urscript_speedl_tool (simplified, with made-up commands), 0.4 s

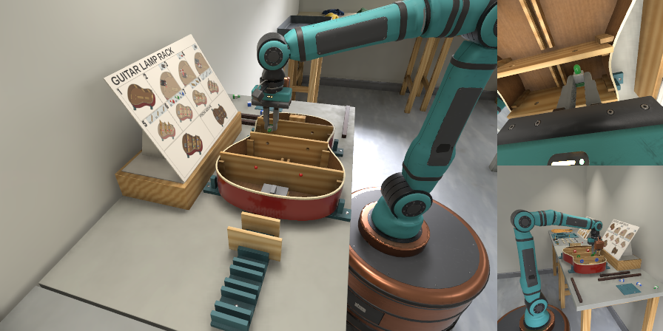R 61 442 801, 1 100 0, -95 1 30, 15. Camera 549, -1 60 80, 100 2 0

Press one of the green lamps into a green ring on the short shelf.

speedl(in_tool([0.001, 0.000, 0.044, 0.00, 0.00, 0.00]), a=5)
rq_move(236)
